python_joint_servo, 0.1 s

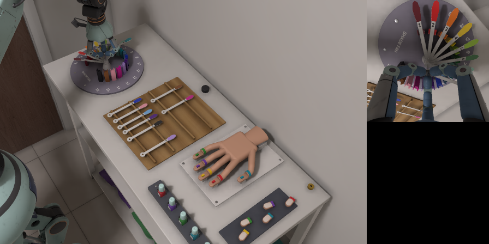R joints -31 43 85 -6 43 30, 481 303 869, 3 1 -100, 99 10 3, 10, tips 0 -13 133, 11 6 133, -11 6 133. Torso joints 281. Base. Camera 78 -766 1829, 37 52 -77, 82 -57 0
arm.servo_j([-0.547, 0.758, 1.492, -0.111, 0.751, 0.520])
arm.gripper.move(0.010)
arm.move_thumb(0.000, -0.013, 0.133)
arm.move_index(0.011, 0.006, 0.133)
arm.move_middle(-0.011, 0.006, 0.133)
torso.move(0.281)
base.move(0.000, 0.000, 0.000)

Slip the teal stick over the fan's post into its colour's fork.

arm.servo_j([-0.546, 0.767, 1.492, -0.112, 0.742, 0.521])
arm.gripper.move(0.000)
arm.move_thumb(0.000, -0.010, 0.130)
arm.move_index(0.007, 0.003, 0.130)
arm.move_middle(-0.007, 0.004, 0.130)
